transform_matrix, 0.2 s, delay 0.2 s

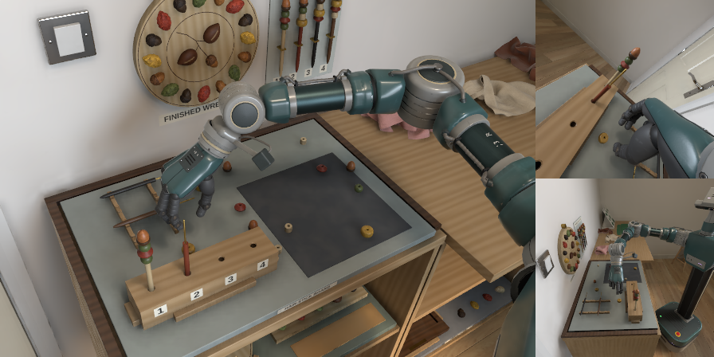R 631 -78 112, 6 -1 -100, 45 89 2, 31, tips 15 24 125, 24 69 126, 7 69 125, -10 40 66, -22 39 60. Base. Camera 224 427 785, 33 -66 -67, -87 -49 5
matrix: -0.889 0.454 0.059 0.631 0.454 0.891 -0.009 -0.078 -0.057 0.019 -0.998 0.112; gripper: 0.031; thumb: 0.015 0.024 0.125; index: 0.024 0.069 0.126; middle: 0.007 0.069 0.125; ring: -0.010 0.040 0.066; little: -0.022 0.039 0.060
base: 0.000 0.000 0.000

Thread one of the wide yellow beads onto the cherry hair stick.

matrix: -0.872 0.489 0.005 0.635 0.489 0.872 0.006 -0.080 -0.001 0.008 -1.000 0.064; gripper: 0.030; ring: -0.010 0.041 0.066
